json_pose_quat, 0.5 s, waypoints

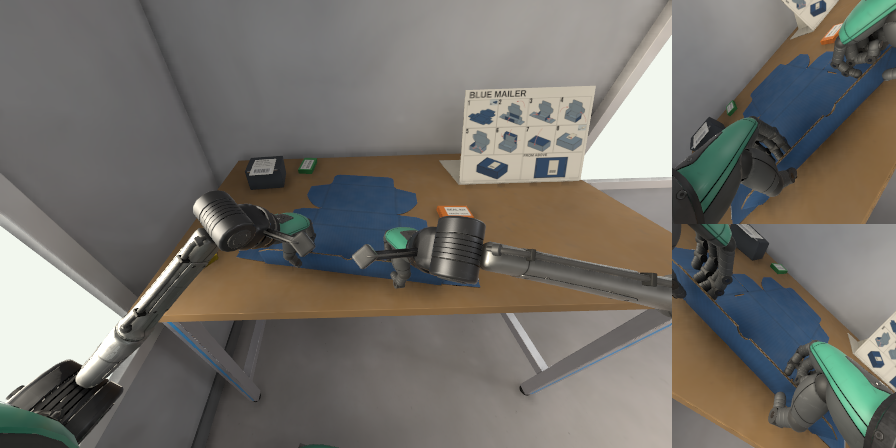R 465 -34 42, 8 3 -100, 96 26 9, 17, tips 18 24 106, 18 65 108, 6 45 68, -10 40 59, -22 41 53. L 459 156 55, 8 -3 -100, -97 24 -9, 21, tips 16 -28 124, 21 -66 126, 4 -62 124, -12 -61 122, -27 -63 109. Base. Camera 155 16 419, 74 15 -65, 18 -98 -3
{"right": {"position": [0.465, -0.034, 0.042], "rotation": [0.022, 0.607, 0.793, 0.038], "gripper": 0.017, "thumb": [0.018, 0.024, 0.106], "index": [0.018, 0.065, 0.108], "middle": [0.006, 0.045, 0.068], "ring": [-0.010, 0.040, 0.059], "little": [-0.022, 0.041, 0.053]}, "left": {"position": [0.459, 0.156, 0.055], "rotation": [0.024, -0.617, 0.786, -0.037], "gripper": 0.021, "thumb": [0.016, -0.028, 0.124], "index": [0.021, -0.066, 0.126], "middle": [0.004, -0.062, 0.124], "ring": [-0.012, -0.061, 0.122], "little": [-0.027, -0.063, 0.109]}, "base": [0.000, 0.000, 0.000]}

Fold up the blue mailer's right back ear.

{"right": {"gripper": 0.028, "thumb": [0.016, 0.017, 0.106], "index": [0.016, 0.077, 0.108], "middle": [0.006, 0.044, 0.074], "ring": [-0.010, 0.040, 0.066], "little": [-0.021, 0.039, 0.059]}, "left": {"gripper": 0.022, "thumb": [0.015, -0.028, 0.124], "index": [0.021, -0.066, 0.125], "middle": [0.004, -0.065, 0.125], "ring": [-0.012, -0.065, 0.122], "little": [-0.027, -0.067, 0.109]}}
